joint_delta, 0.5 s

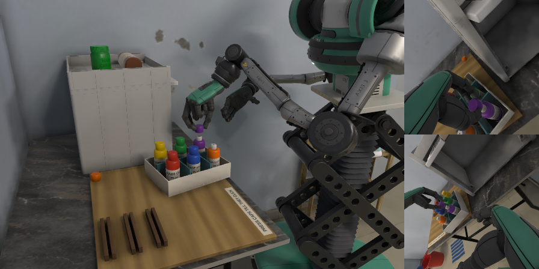R joints -34 17 19 127 90 -61 22, 305 -161 834, -4 98 -20, 93 -3 -37, 96, tips 15 -12 123, 21 106 124, 4 106 125, -13 107 122, -28 104 102. L joints 31 12 -45 114 -5 -100 53, 467 27 840, 0 0 -100, -99 -17 0, 18, tips 16 -30 124, 24 -63 126, 6 -64 125, -11 -42 56, -22 -42 51. Torso joints 235. Base. Camera 528 879 1146, -8 -93 -37, -100 8 1

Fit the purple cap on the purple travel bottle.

Rt500500500 L482507493480490537511485t500492498i500504499m500503498r500499500l500500500 B500500500
